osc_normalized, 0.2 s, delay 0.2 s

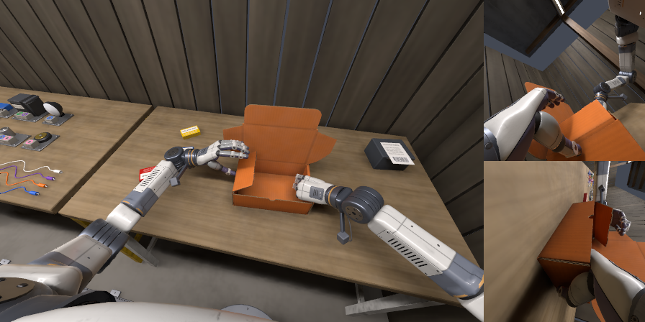R 537 -140 21, 69 -3 -72, 4 100 0, 5, tips 12 32 123, 21 51 125, 4 52 124, -12 53 121, -27 76 109. L 528 96 122, 3 -93 -38, -1 38 -93, 92, tips 16 4 124, 21 -102 125, 4 -103 125, -12 -103 122, -28 -102 104. Base. Camera 126 14 592, 66 11 -74, 17 -99 0

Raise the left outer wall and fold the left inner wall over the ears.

[0.000, 0.000, 0.000, 0.000, 0.000, 0.000, 0.99, 0.000, 0.000, 0.000, 0.000, 0.000, 0.000, 0.000, 0.000, 0.000, 0.000, 0.000, 0.000, 0.000, 0.000, 0.000, 0.000, 0.006, -0.016, 0.000, 0.000, 0.000, -0.49, 0.000, -0.017, 0.002, 0.000, 0.003, 0.000, 0.000, 0.000, 0.000, 0.000, 0.010, 0.000, 0.006, 0.028, 0.008, 0.000, 0.000, 0.000]
